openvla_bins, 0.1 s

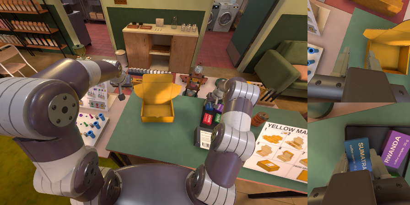R 410 17 839, 4 49 87, 98 15 -13, 49. L -149 -86 638, 3 16 99, 100 2 -3, 40. Base. Head 0 49. Camera 678, 0 -66 -75

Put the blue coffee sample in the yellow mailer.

114 122 119 128 121 126 126 128 128 128 128 128 128 109 128 128 128 128 128
